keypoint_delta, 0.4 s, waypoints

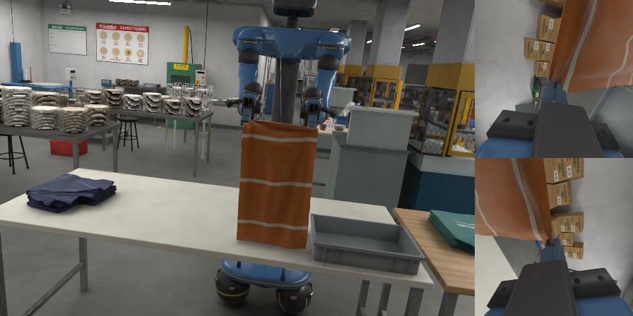R 44 210 1347, -13 44 -89, -6 -90 -44, 4. L 283 211 1312, -13 44 -89, 6 90 43, 4. Base. Camera 687, 2 25 97, 100 -8 0

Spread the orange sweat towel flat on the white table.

R500510515502501500502509503 L501509514501501502501509505 B500500500
